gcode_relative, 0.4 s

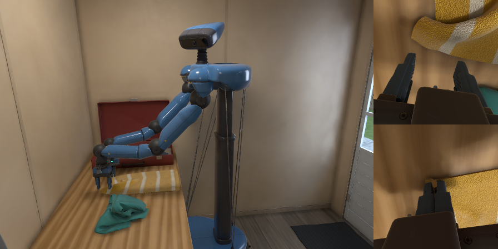R 632 -32 23, 0 0 -100, -99 -17 0, 5. L 644 180 57, 0 0 -100, -99 15 0, 56. Base. Camera 299 1510 785, -11 -96 -27, -99 12 -2

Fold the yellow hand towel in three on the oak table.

T1 G91 G1 X0.6 Y-24.6 Z6.4 A-0.1 B-0.4 C-4.9 S4.3
